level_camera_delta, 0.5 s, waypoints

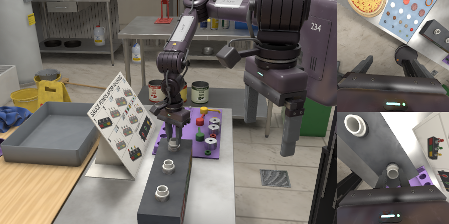R 8 651 1116, 1 100 0, -77 0 63, 30. L 164 305 546, 0 100 0, -29 0 96, 110. Base. Camera 1601, -1 44 90, 100 2 0

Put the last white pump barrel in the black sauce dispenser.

R501509500500499501511 L500500500 B500500500
